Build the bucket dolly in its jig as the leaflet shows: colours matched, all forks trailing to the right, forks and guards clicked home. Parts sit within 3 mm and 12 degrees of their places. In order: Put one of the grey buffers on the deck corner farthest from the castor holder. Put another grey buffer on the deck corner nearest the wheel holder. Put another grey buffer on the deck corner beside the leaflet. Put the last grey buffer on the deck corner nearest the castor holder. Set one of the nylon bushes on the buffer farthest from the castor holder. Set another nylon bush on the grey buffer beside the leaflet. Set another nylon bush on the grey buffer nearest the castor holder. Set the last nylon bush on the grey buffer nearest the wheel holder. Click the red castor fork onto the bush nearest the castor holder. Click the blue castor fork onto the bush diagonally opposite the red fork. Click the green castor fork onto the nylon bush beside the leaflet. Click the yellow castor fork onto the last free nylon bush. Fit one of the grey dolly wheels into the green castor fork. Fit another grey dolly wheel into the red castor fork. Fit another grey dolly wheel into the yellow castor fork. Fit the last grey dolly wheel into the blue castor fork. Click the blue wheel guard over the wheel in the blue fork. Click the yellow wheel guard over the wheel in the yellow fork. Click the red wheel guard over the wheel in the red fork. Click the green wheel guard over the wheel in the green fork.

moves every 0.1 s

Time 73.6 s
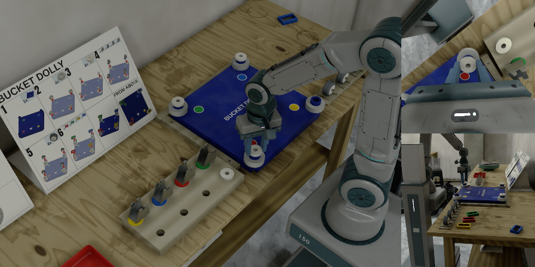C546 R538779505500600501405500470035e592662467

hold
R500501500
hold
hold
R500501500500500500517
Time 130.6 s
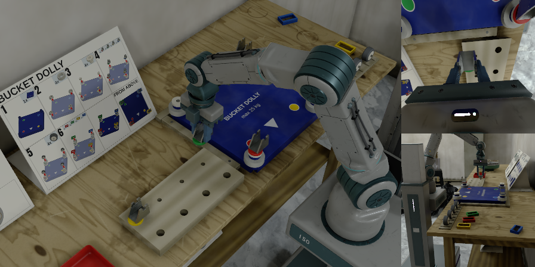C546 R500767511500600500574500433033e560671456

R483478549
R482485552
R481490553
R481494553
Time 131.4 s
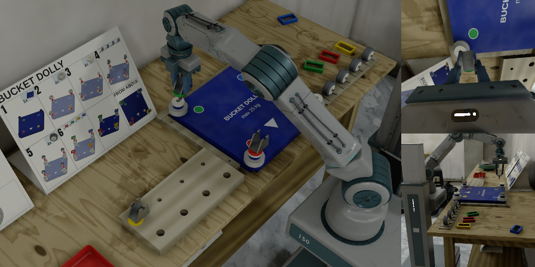C546 R486762551500600500574500433033e537688479

R492512523
R496510510
R499506502
hold
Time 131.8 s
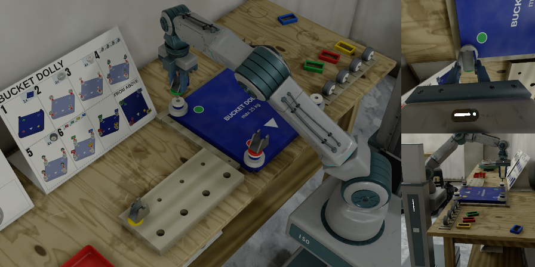C546 R485766555500600500574500433033e534693484

hold
hold
R500501499
R501503499
R501505499
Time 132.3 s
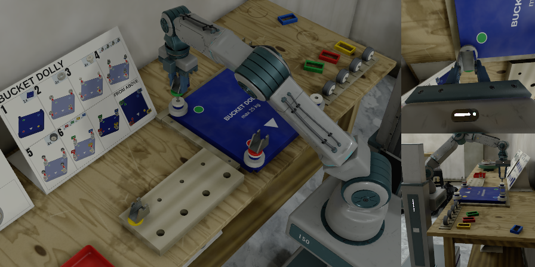C546 R485767555500600500574500433033e534693484

R501506500
R501506500
R501506500
R500505500
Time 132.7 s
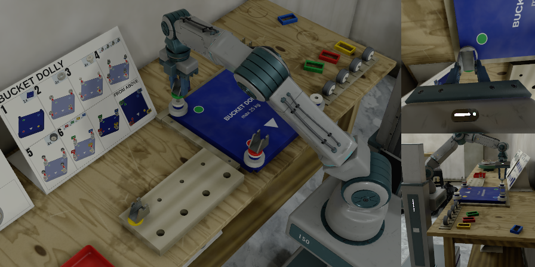C546 R485769555500600500574500433033e534693484

R500506500
R500506500
R500506500
R500505500
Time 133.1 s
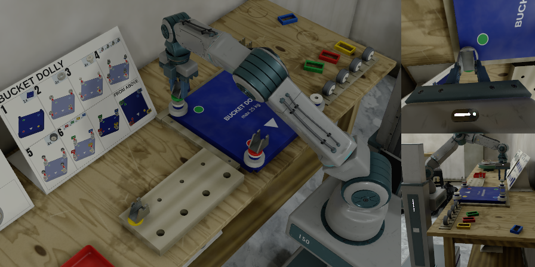C546 R485772555500600500574500433033e533694484

R500506500
R501506500
R500506500
R500505500
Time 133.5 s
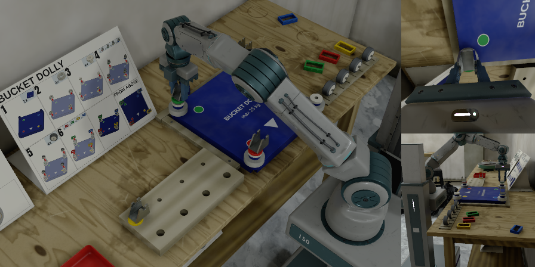C546 R485774555500600500574500433033e533694484

R500505500
hold
hold
R501509500
R501517500
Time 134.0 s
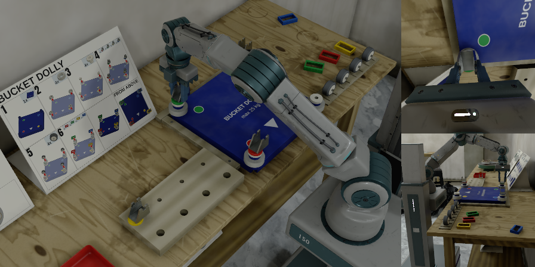C546 R485775555499600500574501433033e532695484

R501521500
R501524500
hold
R501521499
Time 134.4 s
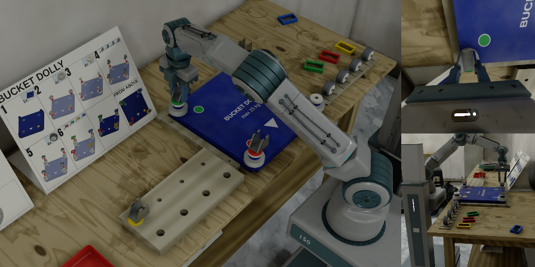C546 R485776555499600500574501433033e532695485

R501512499
R501503499
R501499499
R501497499
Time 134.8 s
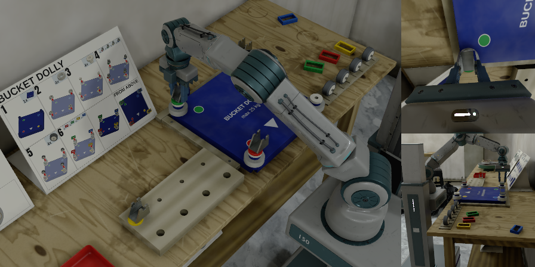C546 R485776555499600500574501433033e532695484

hold
hold
R501499500500500500500
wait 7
R500499500500500500515
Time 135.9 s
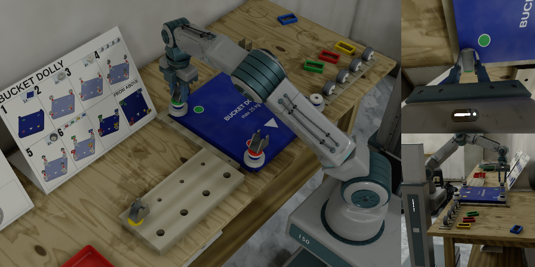C546 R485776555499600500574501433033e532695484

R500500500
R500500500
R500490499
R500474499
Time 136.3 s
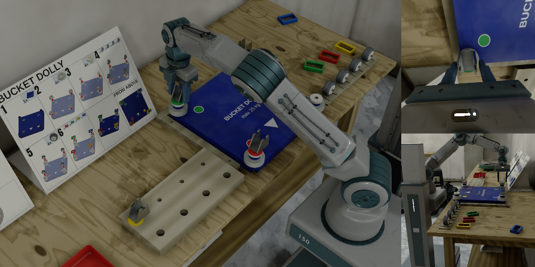C546 R485776555499600500574500433048e533694484

R500463497
R499463495500500500504
R496471483
R491480466
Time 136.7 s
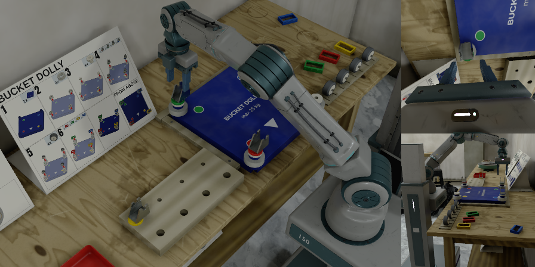C546 R484761553499600500574501433052e536690482

R488489450
R486493443
R486496442
R486498441
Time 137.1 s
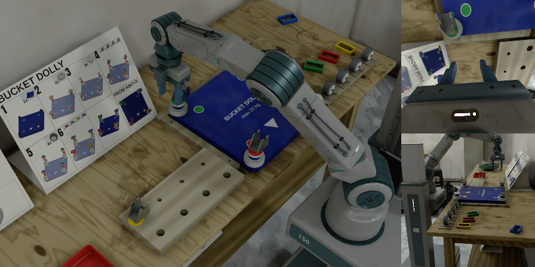C546 R479757531499600500574501433052e539684469

R486500441
R486500441
R486502442
R485503441
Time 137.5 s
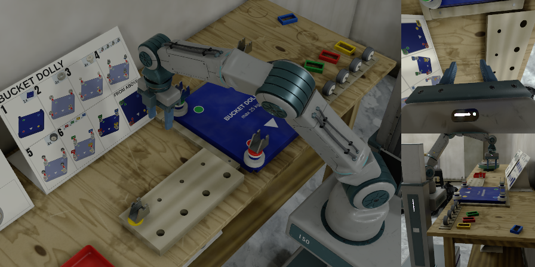C546 R473758508499600500574501433052e543681456

R485504441
R485505441
R486507442
R486509442
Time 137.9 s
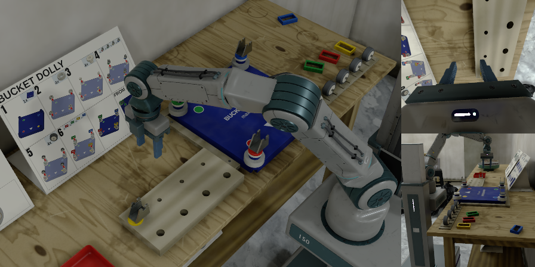C546 R468759487499600500574501433052e545681446

R486512443
R486515444
R487519450
R490524459
